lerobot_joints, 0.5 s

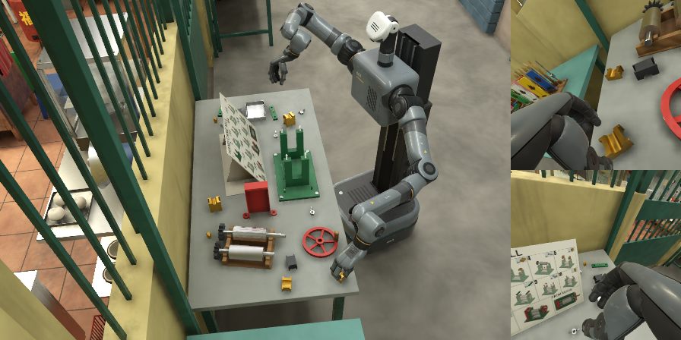R joints 104 87 -68 116 -91 103 -58, 475 -190 337, 24 29 -93, 42 -89 -17, 26, tips 17 25 124, 25 68 125, 6 68 124, -14 68 121. L joints 22 66 -5 70 61 -61 5, 601 635 64, 0 0 -100, -97 -25 0, 48, tips 17 -14 123, 27 -79 124, 6 -79 124, -13 -40 67. Torso joints 577. Base. Camera 1110 1358 1547, -20 -65 -73, -92 38 -9
{"right_j1.pos": 103.8, "right_j2.pos": 86.9, "right_j3.pos": -67.6, "right_j4.pos": 116.2, "right_j5.pos": -91.1, "right_j6.pos": 103.2, "right_j7.pos": -57.9, "right_grip.pos": 27, "right_thumb_x.pos": 16.7, "right_thumb_y.pos": 25.3, "right_thumb_z.pos": 123.7, "right_index_x.pos": 25.4, "right_index_y.pos": 68.0, "right_index_z.pos": 124.8, "right_middle_x.pos": 5.6, "right_middle_y.pos": 68.3, "right_middle_z.pos": 124.3, "right_ring_x.pos": -14.5, "right_ring_y.pos": 68.3, "right_ring_z.pos": 121.2, "left_j1.pos": 21.6, "left_j2.pos": 65.6, "left_j3.pos": -4.6, "left_j4.pos": 69.7, "left_j5.pos": 60.6, "left_j6.pos": -60.7, "left_j7.pos": 5.0, "left_grip.pos": 50, "left_thumb_x.pos": 17.1, "left_thumb_y.pos": -14.4, "left_thumb_z.pos": 123.5, "left_index_x.pos": 26.5, "left_index_y.pos": -79.3, "left_index_z.pos": 124.4, "left_middle_x.pos": 5.6, "left_middle_y.pos": -79.1, "left_middle_z.pos": 124.1, "left_ring_x.pos": -13.1, "left_ring_y.pos": -40.4, "left_ring_z.pos": 66.6, "t1.pos": 576.6, "forward.pos": 0.0, "left.pos": 0.0, "turn_left.pos": 0.0}

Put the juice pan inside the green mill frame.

{"right_j1.pos": 101.8, "right_j2.pos": 90.9, "right_j3.pos": -71.0, "right_j4.pos": 113.4, "right_j5.pos": -86.7, "right_j6.pos": 104.4, "right_j7.pos": -43.7, "right_grip.pos": 27, "right_thumb_x.pos": 16.5, "right_thumb_y.pos": 25.3, "right_thumb_z.pos": 123.8, "right_index_x.pos": 25.1, "right_index_y.pos": 68.1, "right_index_z.pos": 125.0, "right_middle_x.pos": 5.6, "right_middle_y.pos": 67.7, "right_middle_z.pos": 124.2, "right_ring_x.pos": -14.8, "right_ring_y.pos": 68.7, "right_ring_z.pos": 121.2, "left_j1.pos": 21.7, "left_j2.pos": 65.1, "left_j3.pos": -5.0, "left_j4.pos": 69.2, "left_j5.pos": 59.8, "left_j6.pos": -59.9, "left_j7.pos": 5.6, "left_grip.pos": 51, "left_thumb_x.pos": 17.1, "left_thumb_y.pos": -14.1, "left_thumb_z.pos": 123.5, "left_index_x.pos": 26.3, "left_index_y.pos": -79.4, "left_index_z.pos": 124.4, "left_middle_x.pos": 5.6, "left_middle_y.pos": -79.3, "left_middle_z.pos": 124.2, "left_ring_x.pos": -13.1, "left_ring_y.pos": -40.3, "left_ring_z.pos": 65.9, "t1.pos": 576.3, "forward.pos": 0.0, "left.pos": 0.0, "turn_left.pos": 0.0}
